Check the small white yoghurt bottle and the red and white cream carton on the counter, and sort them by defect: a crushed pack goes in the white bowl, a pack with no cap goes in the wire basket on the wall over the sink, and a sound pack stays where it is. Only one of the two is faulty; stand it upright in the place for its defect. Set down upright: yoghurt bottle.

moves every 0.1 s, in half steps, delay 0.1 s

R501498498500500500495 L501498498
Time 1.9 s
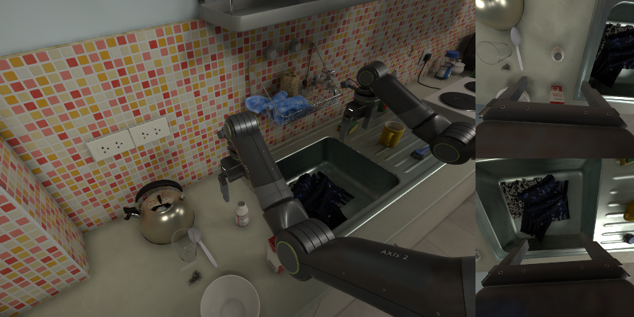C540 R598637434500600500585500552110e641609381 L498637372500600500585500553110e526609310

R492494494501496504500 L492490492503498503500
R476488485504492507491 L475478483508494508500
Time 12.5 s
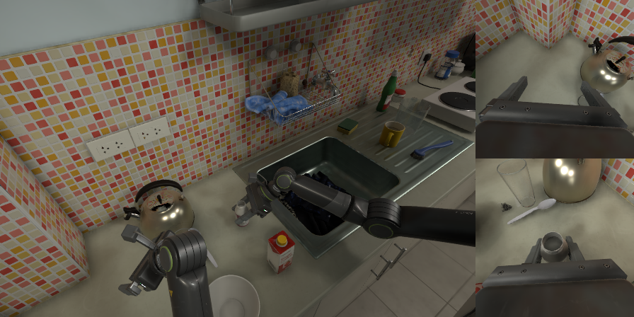C540 R489678380425565486482500598044e595653355 L434642323435571527538500592110e486649254

R505496495
hold
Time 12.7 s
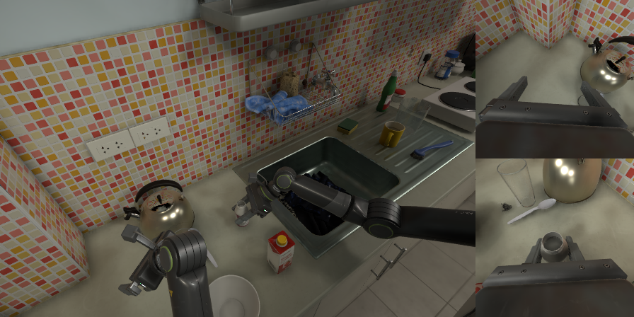C540 R489678380425565486482500598044e595654355 L434642323435571527538500592110e486649254

hold
hold
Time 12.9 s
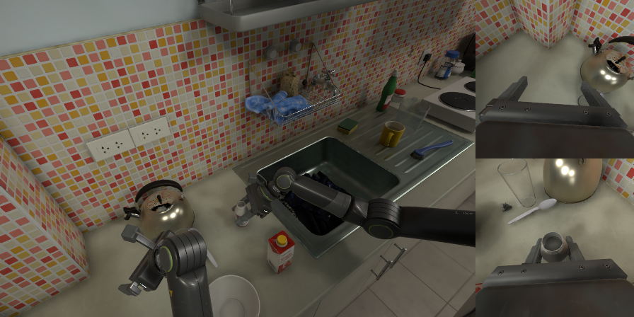C540 R488678380425565486482500598044e595654355 L434642323435571527538500592110e486649254

R506480501
R509462504500502502500
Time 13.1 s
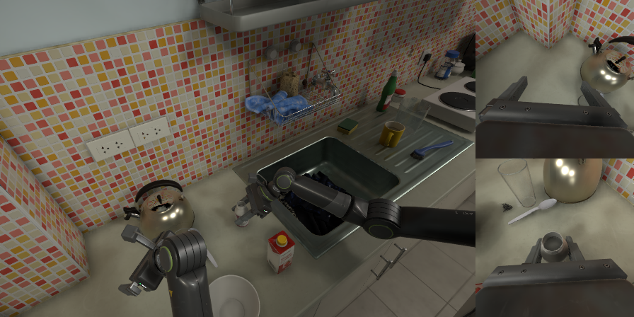C540 R489677380425565486482500598044e595653355 L434642323435571527538500592110e486649254

R519444512500504502500
R530436521500508500500
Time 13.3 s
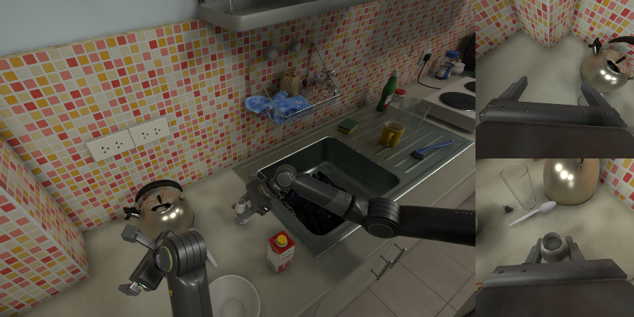C540 R489673380424564487483500598044e596653356 L434642323435571527538500592110e486649254

R548432536500514500500
R563432546500520500500
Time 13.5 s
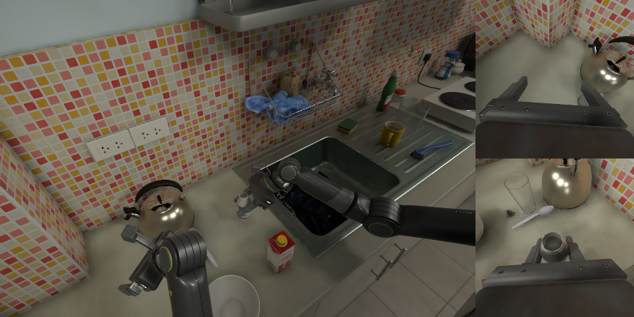C540 R493666384424564490487500599044e597655358 L434642323435571527538500592110e486649254

R572434548500522500500
R575436547500522500500
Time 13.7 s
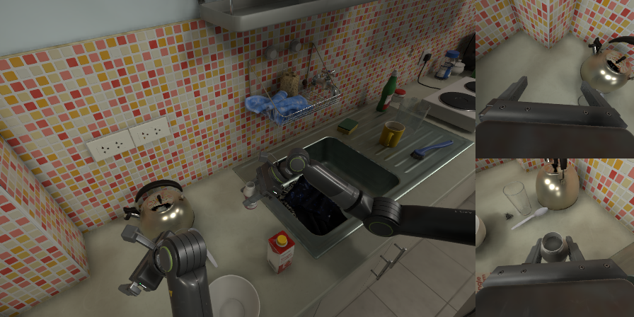C540 R500658389423564496495500600044e600657360 L434642323435571527538500592110e486649254

R577438547500524500500
R579442546500524500500
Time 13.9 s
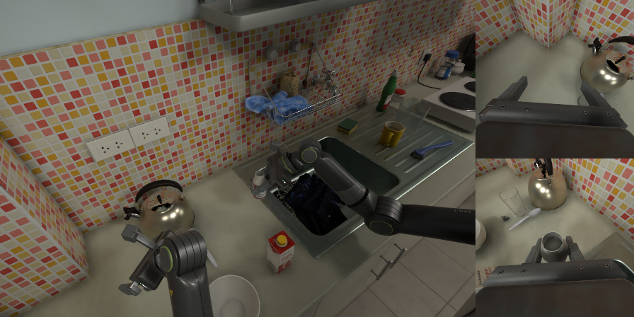C540 R508651394423564503504500600044e603659363 L434642323435571527538500592110e486649254

R582444548500524500500
R584444547500524500500
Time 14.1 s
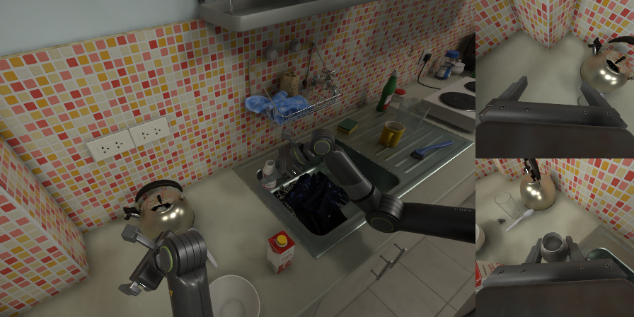C540 R517645400424564510513500599044e605660366 L434642323435571527538500592110e486649253

R586444547500524500500
R584444547500524500500
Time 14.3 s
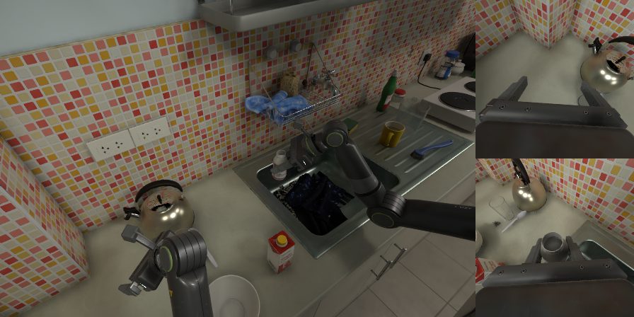C540 R526639405425564517522500598044e609659371 L434642323435571527538500592110e486649253

R584446549500526500500
R584446549500526500500
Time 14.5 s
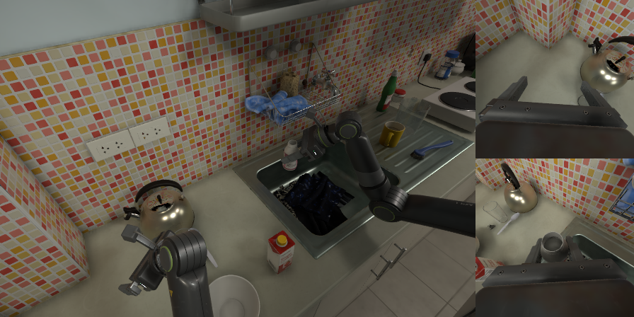C540 R535633410427564524531500595044e612657376 L434642323435571527538500592110e486649253

R584446549500526500500
R584446549500526500500
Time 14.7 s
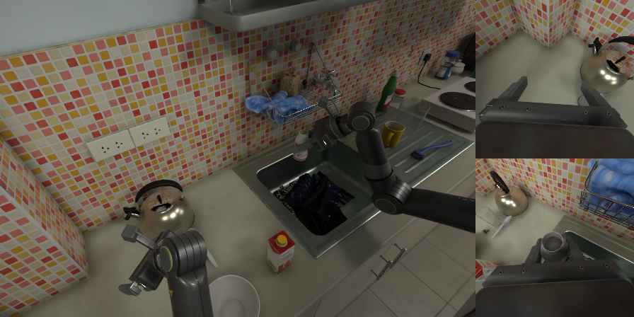C540 R545628416430564531541500591044e617654381 L434642323435571527538500592110e486649253

R583444552500526500500
R583444554500526500500
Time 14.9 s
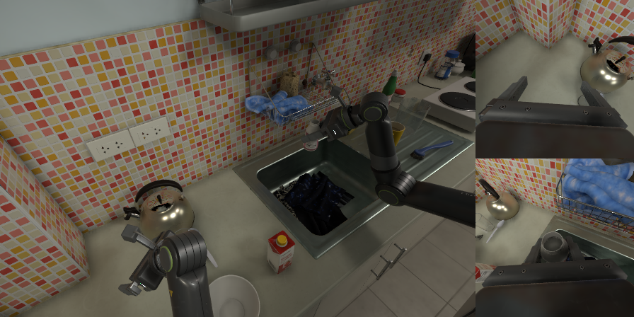C540 R554622421433564538550500587044e621650387 L434642323435571527538500592110e486649253

R579444555500528500500
R576444558500528500500
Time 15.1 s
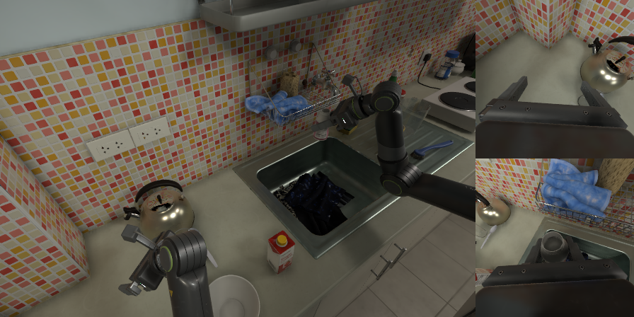C540 R563616428438564545559501581044e626645391 L434642323435571527538500592110e486649253

R569442561502530500500
R560444561502530500500
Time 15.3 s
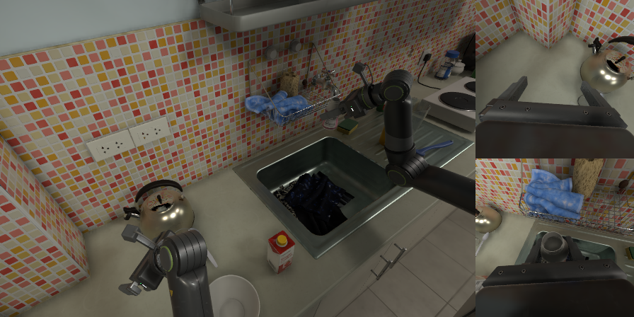C540 R571609434443564551567500574044e630639395 L434642323435571527538500592110e486649253

R549448556500528500500
R541456548500524500500
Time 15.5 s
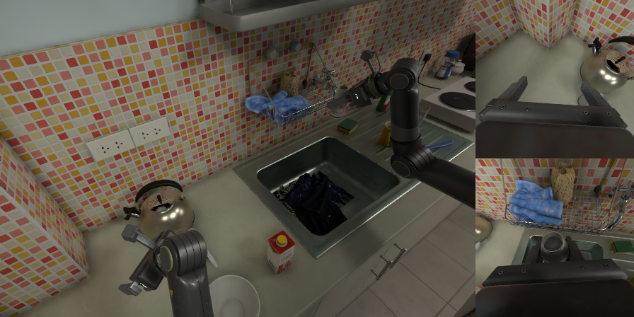C540 R578602443451564559577500564044e632633397 L434642323435571527538500592110e486649253

R531466536500520500500
R523474525500516500500
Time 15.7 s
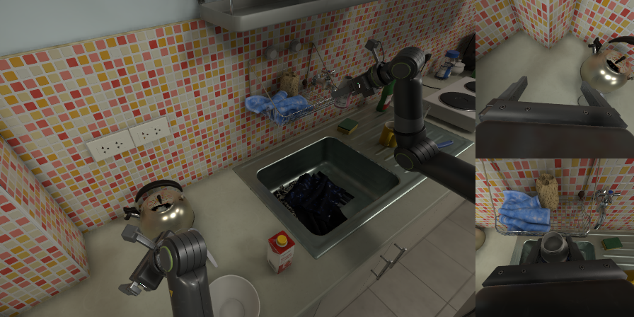C540 R580599446455564562581500559044e633629398 L434642323435571527538500592110e486649253

R514484513
hold
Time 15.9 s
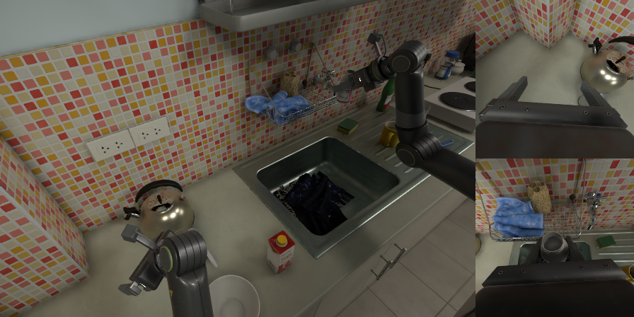C540 R582597449458565564584500555044e633627398 L434642323435571527538500592110e486649253

hold
hold
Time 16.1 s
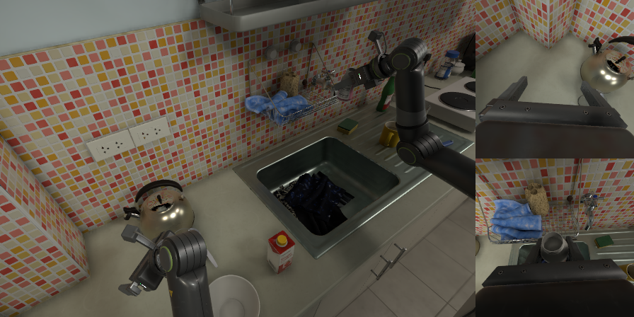C540 R582597449458565564584500555044e633627398 L434642323435571527538500592110e486649253

hold
hold
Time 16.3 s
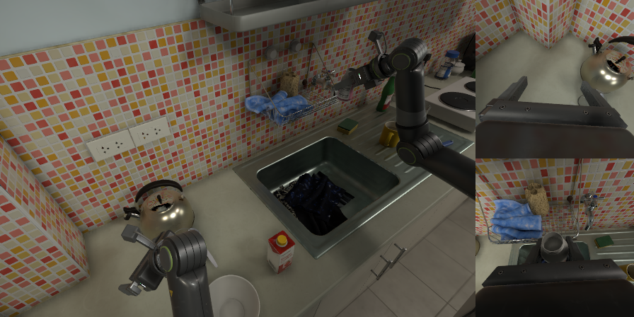C540 R582597449458564564584500555044e633627398 L434642323435571527538500592110e486649253

R502500500
hold
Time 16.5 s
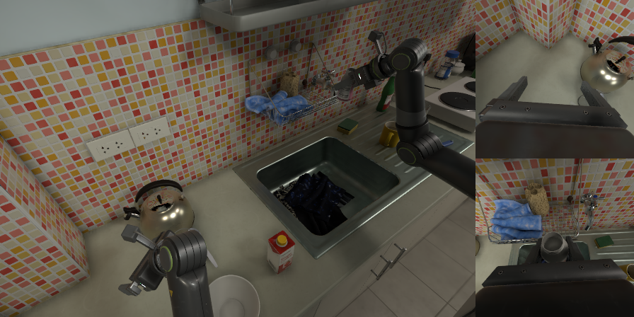C540 R582597449458564564584500555044e633627398 L434642323435571527538500592110e486649253

R502498500500502500500
hold
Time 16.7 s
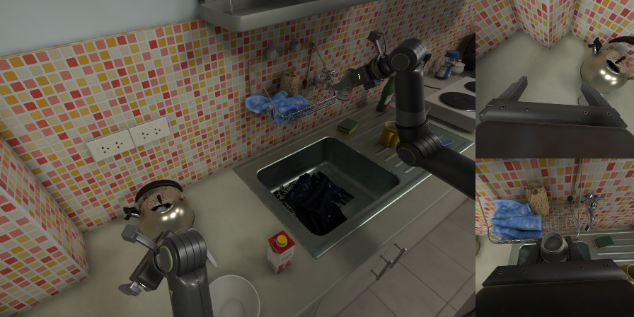C540 R582597449458564564584500555044e633627398 L434642323435571527538500592110e486649253

hold
R494500516
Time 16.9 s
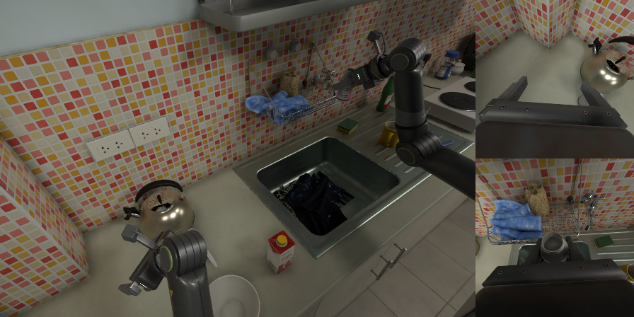C540 R582597449459565564584500554044e632627398 L434642323435571527538500592110e486649253

R482502535
R470502553
